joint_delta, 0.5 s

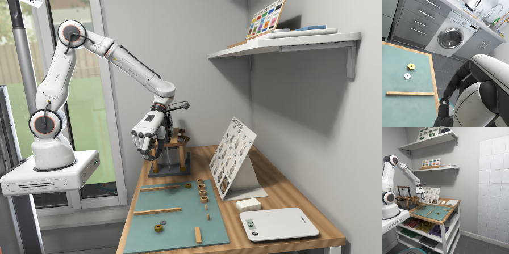R joints -10 18 115 -56 93 117, 464 -46 193, -4 -2 -100, -52 -85 4, 6, tips 25 47 155, 26 84 157, 9 63 91, -14 60 82, -31 59 74. Torso joints 586. Base. Camera 589 -1141 554, 3 98 -21, 100 -5 -8

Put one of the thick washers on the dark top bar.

R386466414459652393494t500504498i501496498m500500501r500500500l501500500 B500500500
